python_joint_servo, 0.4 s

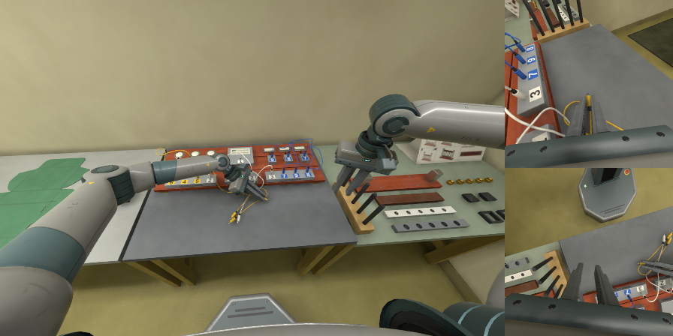R joints 104 66 -101 134 -85 87 -88, 434 -322 242, 0 0 -100, 42 91 0, 26. L joints 67 21 -94 82 -69 48 -66, 565 -86 27, -21 -67 -71, -95 32 -2, 11. Torso joints 757. Base. Camera 136 -8 682, 68 -5 -73, -8 -100 0
right.servo_j([1.808, 1.155, -1.755, 2.340, -1.484, 1.525, -1.531])
right.gripper.move(0.026)
left.servo_j([1.169, 0.373, -1.638, 1.434, -1.212, 0.829, -1.145])
left.gripper.move(0.011)
torso.move(0.757)
base.move(0.000, 0.000, 0.000)

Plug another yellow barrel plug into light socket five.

right.servo_j([1.808, 1.156, -1.756, 2.341, -1.485, 1.524, -1.531])
left.servo_j([1.340, 0.545, -1.679, 1.687, -1.382, 0.802, -1.161])
left.gripper.move(0.000)
